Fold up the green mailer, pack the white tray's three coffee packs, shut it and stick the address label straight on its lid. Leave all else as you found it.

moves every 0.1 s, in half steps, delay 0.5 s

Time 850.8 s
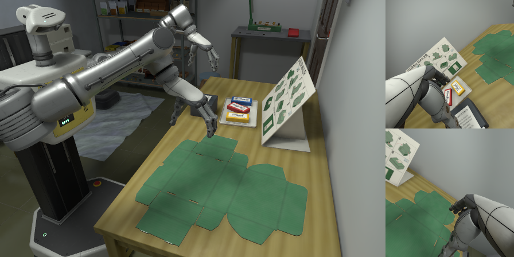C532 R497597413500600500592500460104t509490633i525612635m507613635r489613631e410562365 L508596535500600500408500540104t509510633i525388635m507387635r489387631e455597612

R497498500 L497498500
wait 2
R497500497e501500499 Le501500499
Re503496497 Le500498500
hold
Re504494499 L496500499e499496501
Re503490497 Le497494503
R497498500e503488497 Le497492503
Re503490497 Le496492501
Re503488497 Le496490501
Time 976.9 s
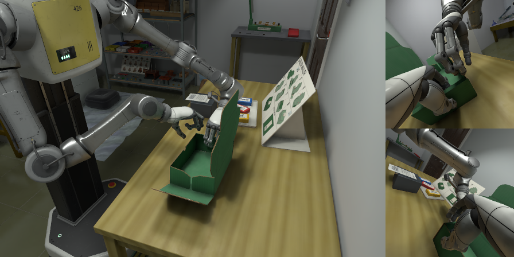C532 R495634463529594518585466539047t513519634i525582635m507583635r489544571e388622402 L514647459483597483539523589004t516463635i524442633m506443632r489454556e488590560

R506528494500492500500 Lt505460480
R503526494 L490542502t505460480
R501524493 L489542500t505460480
R498528493m500500501 L489542497t505460481
R498530493m500499502 Lt505460481
Rm500498503 Lt505459481
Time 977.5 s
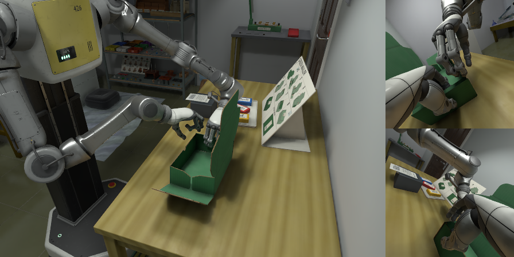C532 R495637463529594518584466542047t513519634i525582635m507583635r489544571e388622400 L514647459483597483539523589004t516463635i524442633m506443632r489454556e488590560

Rm500497504 Lt505459481
Lt505459481
Rm500496504 Lt505459480
Rm500496504 Lt505459480
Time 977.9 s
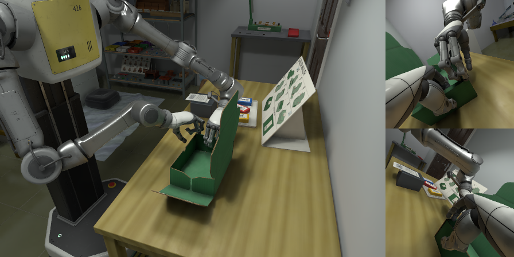C532 R495639462531593519583463543048t513519634i525582635m507585633r489544571e386622400 L514647459483597483539522589004t516464635i524443633m506444632r489454556e488590559

Lt505459480
R503526497m500495504 L492534500t503476492i499505498m500505498r500500502
R503524497 L494516500t500498500i500501500m500501500r500500501
R503520497m499495503 L499506499t500501500i500499500m500499500r500500501
R503516497 L499504499
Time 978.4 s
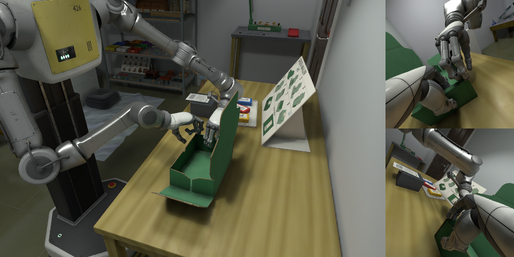C532 R495639462532593520582462542048t513519634i525582635m507584634r489544571e385622400 L514647459483597483539522589004t516464635i524443633m506444632r489454556e489590559

R500516497 L499502499t500499499i500499499m500499499
R499516499 Lt500499499i500499500m500499500
L503494500503498500500t500502499i500495501m500495501e508488500
Rm499498501 L508476500505498489500t499505499i501489502m500490502r500503507
L513460498505496477500t499504499i501489502m500490502r500502506
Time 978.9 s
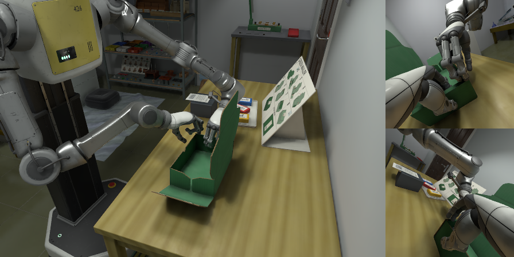C532 R496638461532593520582462543048t513519634i525582635m508583636r489544571e386622399 L514647459479597485538522590009t515467636i524442633m507442633r489454556e489590558

Rm499499500 L513456498505496474500t500501500r500502509
L510464498504496479500t500498500m500497501r500501506
L506482497503498489500i500500501r500500506
Lr500500504
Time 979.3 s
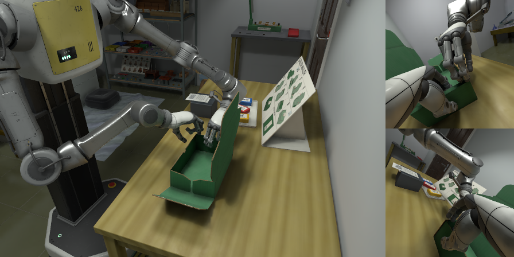C532 R496638461531593520583463543047t513519634i525582635m507581637r489544571e386622399 L515645459479597487537520591014t515469635i524438633m507439633r489454558e491587559

Rm500498501
Lr500500501
Rm501499501 L497500500m500499500
Lr500504501
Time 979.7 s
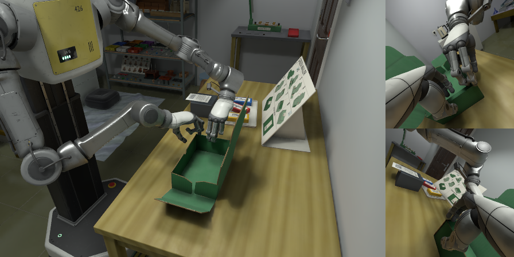C532 R496638461531593519583464543047t513519634i525582635m506582635r489544571e386622399 L518637458496599490537511592024t515470634i525429635m507430635r489457568e492583562

Lr499500507
Lr498499508
Lr498498509
Lr499497509
Lr500496509
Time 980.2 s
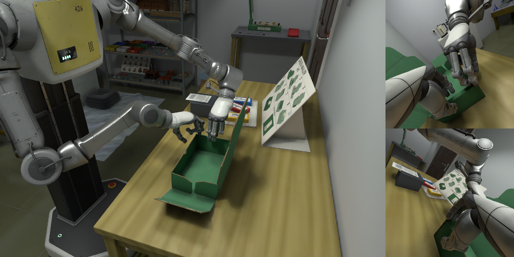C532 R496638461531593519583464543048t513519634i525582635m507583635r489544571e386622399 L518637458496599490537511592024t515470634i525430636m507429635r489458571e492583562

Lr500496509
Lr500495509
Rm500498502 Lr500494508
Lr501493508
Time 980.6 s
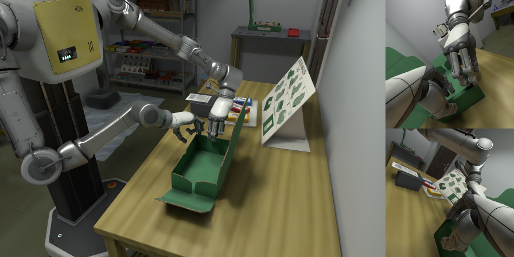C532 R496638461531593519583464542048t513519634i525582635m507583635r489544571e386622399 L518637458496599490537511592024t515470634i525430636m507429635r487457583e492583562

Lr501495507
Lr500497506
Lr500499505
Rm501498502 Lr500507501
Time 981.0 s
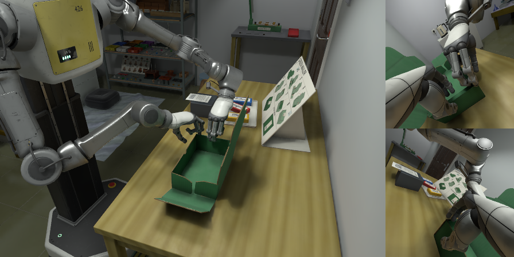C532 R496638461531593519583464542048t513519634i525582635m507583635r489544571e386622399 L518637458496599490537511592024t515470634i525430636m507429635r487450595e492583562

Lr500501503
R497516500500500506500 Lr500497505
Lr500494507
Lr500496505
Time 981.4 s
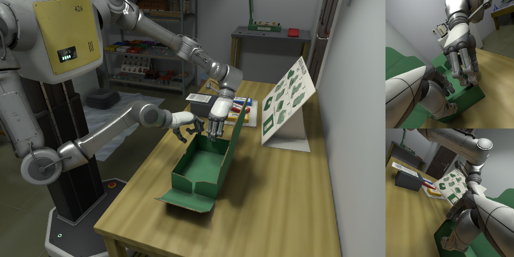C532 R496638461531593519583464542048t513519634i525582635m507583635r489544571e386622399 L518637458496599490537511592024t515470634i525430636m507429635r488445604e492583562

Rm500497501 Lr500497505
Rm499497501 Lr500498504
Lr500498504
Lr500498504
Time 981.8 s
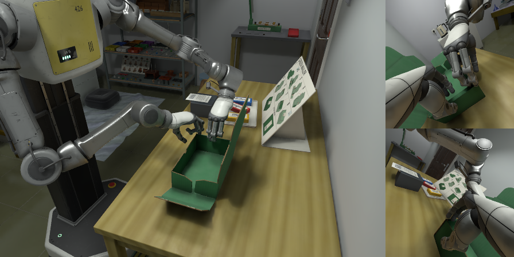C532 R496638461531593520583464542048t513519634i525582635m507583636r489544571e386622399 L518637458496599490537511592024t515470634i525430636m507429635r488445609e492583562

Lr501498504
Lr501497504
Lr500497504
Rm500497501 Lr500497504
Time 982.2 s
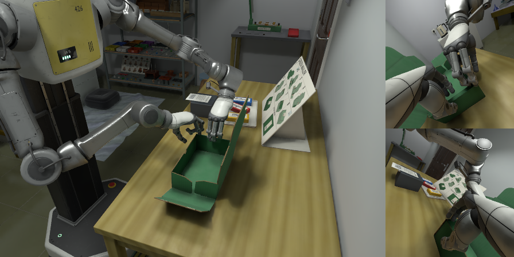C532 R496638461531593520583463542048t513519634i525582635m507583635r489544571e386622399 L518637458496599490537511592024t515469634i525430636m507429635r488441615e492583562

Lr500506501
Lr500497504
Lr500494504
Lr500492504
Lr500495504
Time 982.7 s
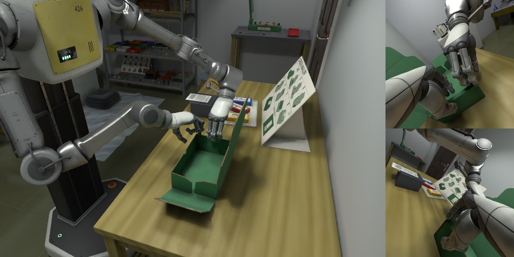C532 R496638461531593520583463542048t513519634i525582635m507583635r489544571e386622399 L518637458496599490537511592024t515469634i525430636m507429635r488437622e492583562

Lr500496503
Lr500496503
Rm501498501
hold
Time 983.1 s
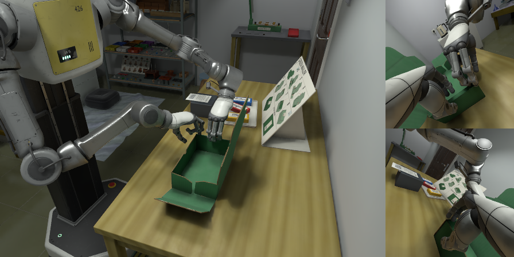C532 R496638461531593520583464542048t513519634i525582635m507583635r489544571e386622399 L518637458496599490537511592024t515470634i525430636m507429635r489433627e492583562

hold
Rm500497501 L503524500497500500500
L504548499496498501500
R499514501 L506556497496498501500
L506554497496498501500
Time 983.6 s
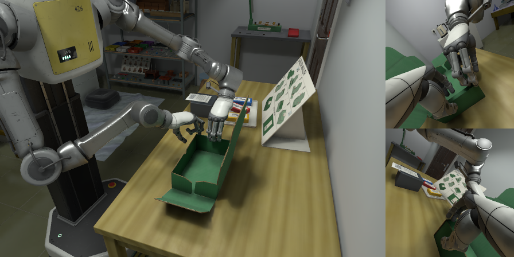C532 R496638461531593520583464542048t513519634i525582635m507583635r489544571e386622399 L518637458496599490537511592024t515470634i525430636m507429635r489427631e492583562

L503544500
L500530500
L499516501
hold
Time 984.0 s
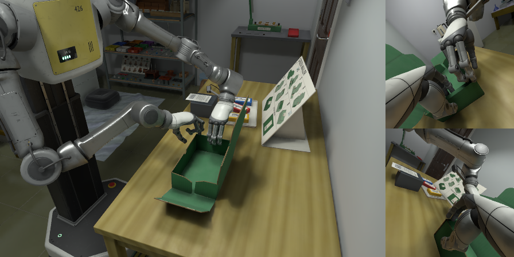C532 R496638461531593520583464542048t513519634i525582635m507583635r489544571e386622399 L519644458495599488537513592024t515470634i525430636m507429635r489427631e490587561

hold
L499498499
hold
Rm499497502
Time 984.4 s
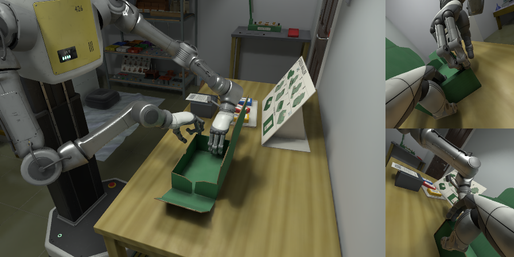C532 R496638461531593520583464542048t513519634i525582635m507583635r489544571e386622399 L520653458495599487536514592024t515470634i525430636m507429635r489427631e489590559

hold
hold
L499498499
hold
hold
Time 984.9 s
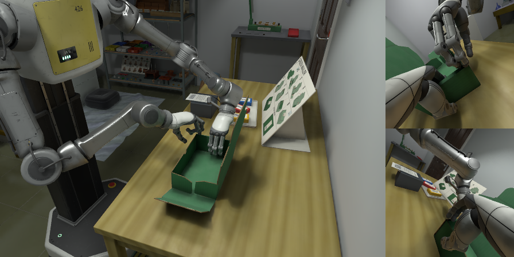C532 R496638461531593520583464542048t513519634i525582635m507583635r489544571e386622399 L520653458495599487536514592024t515470634i525430636m507429635r489427631e488590559

Rm501498501
Lt503482498i500510499m500510498r500509500
Lt506469489i499515495m499514493r499514495
Lt507466484i498515495m499514493r499514495
Lt507467481i497514494m499514492r500514494
Lt507467481i497514494m499513492r500514493
Lt507467481m499513492
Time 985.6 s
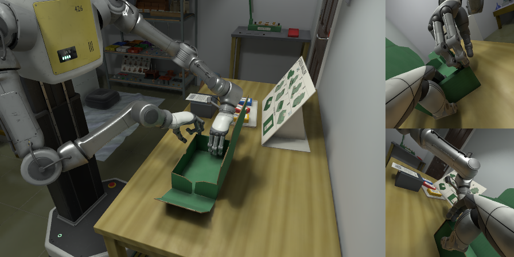C532 R496638461531593520583464542048t513519634i525582635m507583635r489544571e386622399 L519653458495599487536514592017t516465634i525432636m507432635r489430632e489590559

Li498514494m500513492r501514493
hold
Rm499498502 Lr502511494
Rm499498502
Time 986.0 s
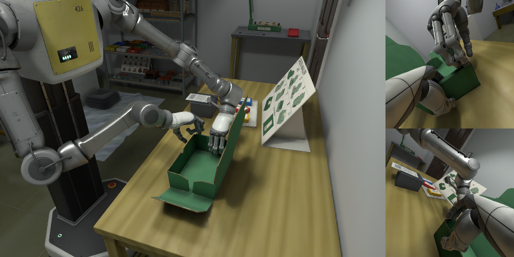C532 R496638461531593520583464542047t513519634i525582635m507583635r489544571e386622399 L520653458495599487536514592003t517458632i524439634m505438631r487438629e489590559

hold
hold
L499494499506498497500
L499494501511498494500
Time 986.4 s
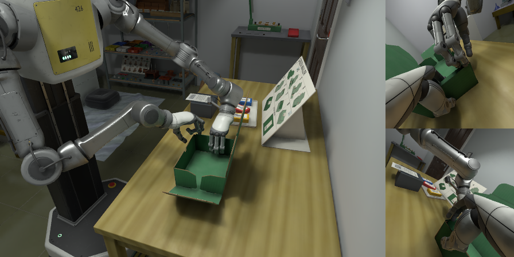C532 R496638461530593520583464542048t513519634i525582635m507583635r489544571e386622399 L520653458495599487537514592003t517459632i523439634m504440630r486442627e489590559

L500494503514498494500
L500494503513498496500
hold
L499496501503500497500
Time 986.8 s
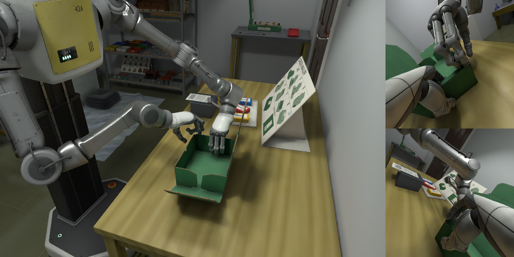C532 R496638461531593520583464542048t513519634i525582635m507583635r489544571e386622399 L520653458495599489537512592003t517459632i523439634m504440630r486442627e489590558

L499496501501500499500
hold
R497516500
R496522499 L499496499
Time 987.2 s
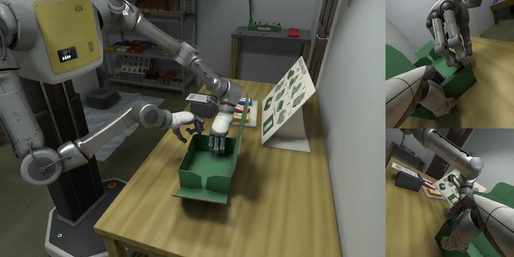C532 R496638461531593520583464542047t513519634i525582635m507582635r489544571e386622399 L520653459498600497536504593003t517459632i523439634m504441630r486444626e491588557

R494530500m500499501
R494534500
R494536500
R496534499
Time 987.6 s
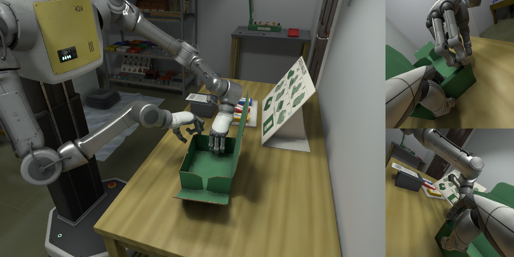C532 R496638461531593520583464542047t513519634i525582635m507582635r489544571e386622399 L520653459498600498536503593003t517459632i523438634m504441630r486444626e491588557

Rm499493503
Rm499491503 Lm501511493r502509494
Rm499490503 Lr502510494
Rm499488502 Lt504481494m502512492r499492502
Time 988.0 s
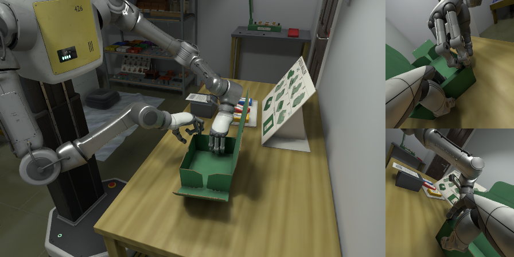C532 R495639462532592521582462542050t513519634i525582635m507587634r489544571e384623400 L520653460498600498536503593003t517459632i523438634m504441630r486444626e491588557

Rm499487502 Lt503482496m503512492r498492501
R499532496m498486501 Lr498493500
Rm498484500 Lt504480494r499491501
Rm497482500 Li500512494m500510493
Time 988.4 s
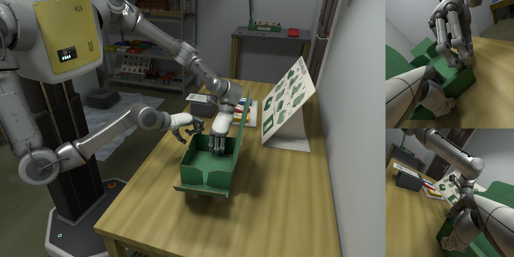C532 R495639462533592521582461542051t513519634i525582635m508589635r489544571e384623400 L520653460498600498536503593003t517459632i523439634m502442629r487445626e491588557

Rm497481499 Lt504480494r500496501
Rm497480499 Lt504481494m501509494
Rm498480498
Rm498479498
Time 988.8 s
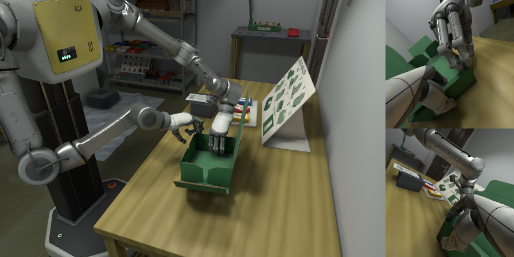C532 R495639462533592521582461542051t513519634i525582635m508590636r489544571e384623400 L520653459498600497536503593004t516462635i523440633m505443629r485435627e491588557

Rm498479498
Rm498479498
Rm499479498
hold
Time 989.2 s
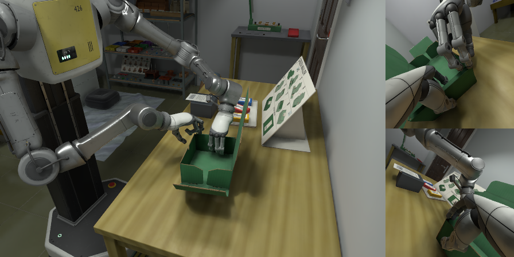C532 R495639462533592521581461542050t513519634i525582635m507587636r489544571e384623400 L520653459498600498536503593003t517461635i525440633m503443628r485431628e491588557

R496530499m500480498
R496516499
R496498499496498513500m501480498
R500492494492486514500m501483498
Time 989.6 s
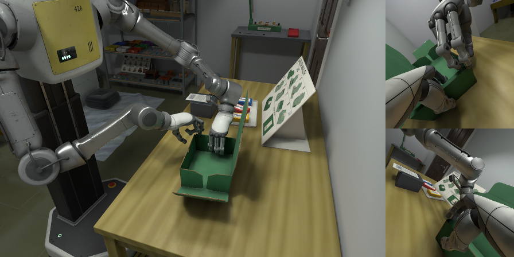C532 R495639462533592521582461542049t513519634i525582635m505584635r489544571e384623400 L520653459499600498536503593003t517461635i525440633m504443628r485431628e491588557

R505488489487474513500m501489498
R511480486486468512500m501507501 L499498499503502500500
R510478487487464510500m501516502 L496498499507504498500
R513484487487460510500m501515501 L496498499508504497500
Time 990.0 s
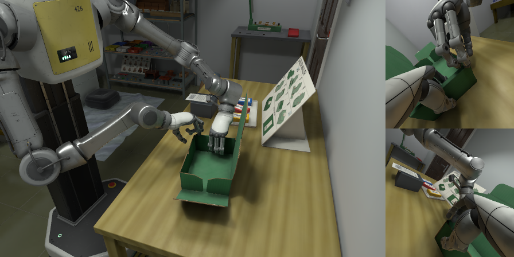C532 R496638461531593520582463543044t513519634i525582635m505576635r489544571e386622399 L520653459498600498536503593004t517461635i526439633m504442628r485431628e491588557

R514488488489458509500 L497498497507504498500
R517490488490456510500m500503500 L499500499504504499500
R517492488489456509500
R517490488489456509500
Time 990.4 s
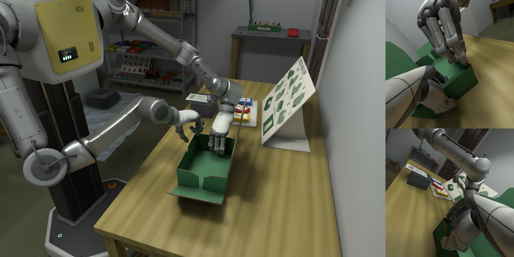C532 R497635459520597516573475564043t513519634i525582635m507574635r489544571e400610384 L520653459499600501537500593003t517461635i526440633m504442628r485431628e491588557

R517492488489458509500
R513492493493472504500t500502500 Lt504481494
Lt504481495m501507495
Rt501504500 Lm501508495
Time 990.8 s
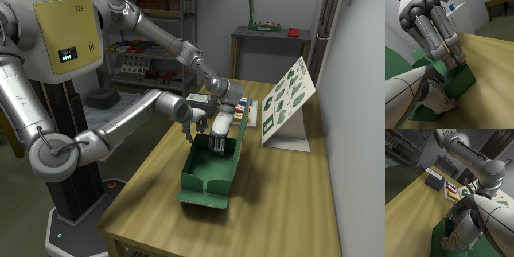C532 R501634456509599512550485586048t513518634i525582635m507582635r489544571e416592374 L521653459501600504539496592003t516461635i525440633m504444628r485431628e493586555

Lt504481495m501508494
R500496500 Lt504481495
R489492506
R479490510
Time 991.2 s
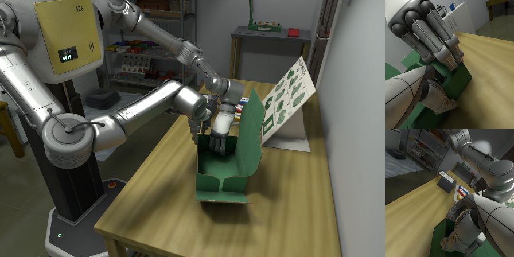C532 R502633455502600508532492594049t513517634i525582635m507582635r489544571e425583374 L521652459501600504539496592004t516463636i525440633m504446626r485431628e493586555

R482492507
Rt500499500 Lt504481495
Li498510495m500510493
Lt503482496
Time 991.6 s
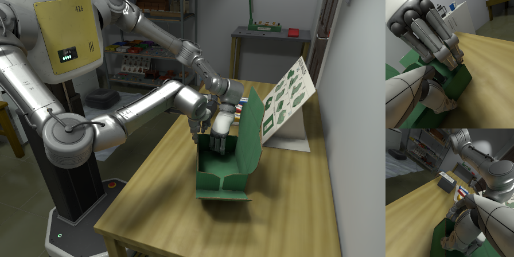C532 R502633455502600508532492594047t513519634i525582635m507582635r489544571e425583374 L521652459501600504539496592004t516464636i525441633m505446626r485431628e493586555

hold
Lm498510493
R494498500 L497500500i498509495
R494496500
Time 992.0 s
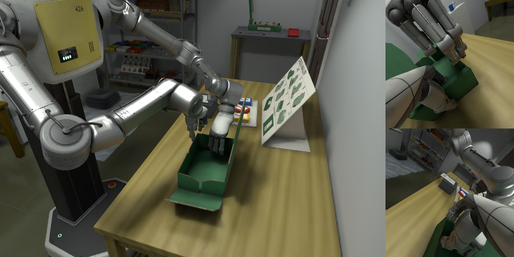C532 R500632456503600508532492594047t514520634i525582635m507582635r489544571e424583373 L520653459501600505539496592004t516465636i525443632m506445627r485431628e493587555

hold
R497498500
hold
hold
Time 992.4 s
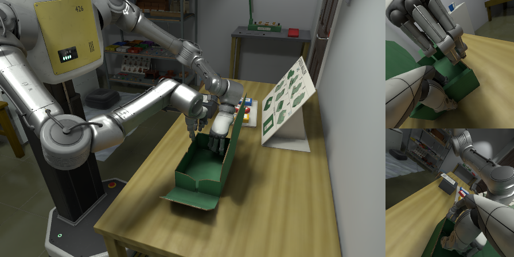C532 R499632456503600508532492594047t513519634i525582635m507582635r489544571e424583373 L520653459501600505540496592004t516465637i526445631m505446626r485431628e493587555

Lt504479492i503491503m498490506
Lt505476491i504485505m498487507
Li503485505m498486507
Lt503484493i501490502m498489505
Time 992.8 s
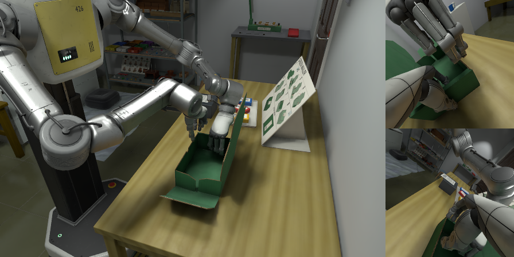C532 R499632456503600508532492594047t513519634i525582635m507582635r489544571e424583373 L520653459501600505540496592004t516466637i526445631m504446626r485431628e493587555

Lt503486493i499501500m499497503
Lt503488493i499506499m500505500r500501500
hold
hold
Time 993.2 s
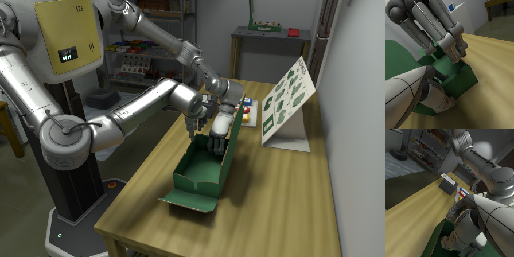C532 R499632456503600508532492594047t513519634i525582635m507582635r489544571e424583373 L520653459500600504540496592006t518452632i531429636m502431633r485431628e492587555

Lr500502500
Lt503488493i499505499m500503499
Lr500503500
hold
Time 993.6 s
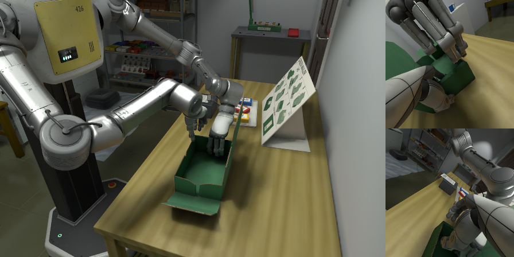C532 R499632456503600508532492594047t513519634i525582635m507582635r489544571e424583373 L520653459500600504540496592005t519449630i531426637m500429636r485431628e492587555

Lm501503499r501502499
hold
L497498500
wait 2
R496510493499504499500 L496498499
R494520489497508497500
R494524492497506497500 L497498500
R496524496 L497498500
R497524500 L497500500
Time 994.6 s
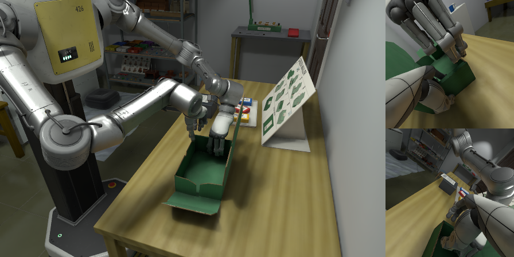C532 R499632456503600508532492594047t513519634i525582635m507582635r489544571e424583373 L520653459500600504540496592005t519450630i531427637m501430636r485432628e492587555

R496528499 L497502500
R496532499m500502501
R494536497m500503501 L499504499501500501500
R496538496i501502502
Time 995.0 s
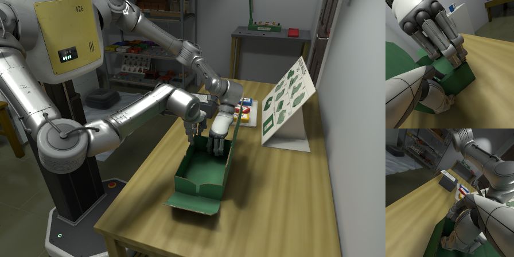C532 R499636454505600506535492593047t513519634i525582635m507582635r489544571e421586373 L520653459500600504540496592005t519450630i531427637m501430636r485432628e492587555

R496536496m501504502 Lr499499500
Ri501503502m501505502
Ri501503502 Lr499498500
Rm500505502 Lr500499500
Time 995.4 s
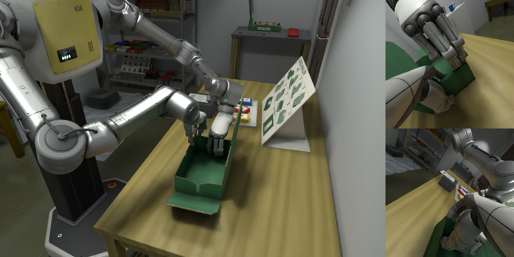C532 R499637455506599509535489593045t513519634i525581634m506580634r489544571e420587373 L520653459500600504539496592005t519450630i531427636m501430636r485432628e492587555

R496538499m500506502 L499502501r500501500
R496542499i501503502 L499500501
R494544497m500506503
R494544497
Ri500502502m499505502
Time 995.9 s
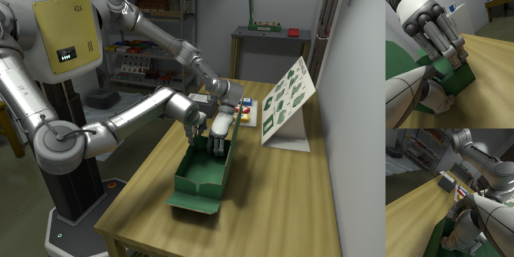C532 R499637455506599510535488593046t513519634i526582634m507581634r489544571e420587373 L520653459500600504539497592005t519450630i531427636m501430636r484430628e492587554

Ri500501502m499505502
Lt500498499i500500501m500499500
Ri500500501 Lt496521506i500499500
Rt500505499i500493499m500495498 Lt495529506i500499500m500499500
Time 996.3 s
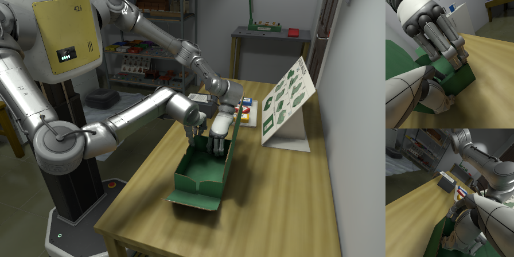C532 R499637455507599511535487593048t513519634i526583635m507583635r489544571e420588373 L520653459500600504539497592006t519450630i530427636m501430636r484431628e492587555

Rt501514498i499486499m500490497r500500498 Lt495526504
Rt502524494i498474498m500485495r500500497 Lt500501500m500501500
Rt502527492i498469499m500486496r500500497 Lt502487498
Rt500514495i498471499m500493498r500500497 Lt503486498
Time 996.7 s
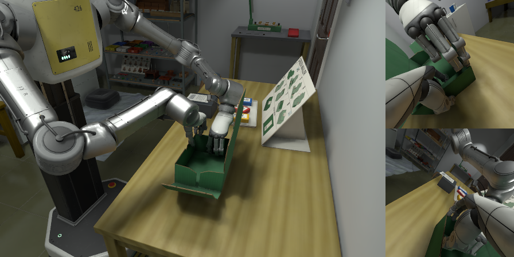C532 R499637455507599512535487593054t514520634i526593636m506587637r489544571e420588374 L520653459499600503539497592009t518454632i530428637m501430636r484432628e492587555

Rt497498501i499474500m500501501r500500497 L500508500t502492498
Rt496487504i499476500m500506502r500500497 Lt501496499
Rt496485504i499478500m500507502r500501497
Rt497487503i499480500m500506501r500501497
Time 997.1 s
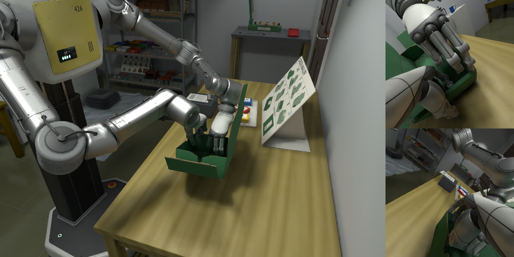C532 R499639456506599511535487593034t517538631i526601634m506574633r489544569e420588374 L520652459499600504540497592030t514476637i530429636m501430636r484432628e493587555

Rt498490502i499482501m500505501
Rt498492501r500501499
Ri499482501m500502501r500500501
R494520492t499499500i499480500m501500500r500500502
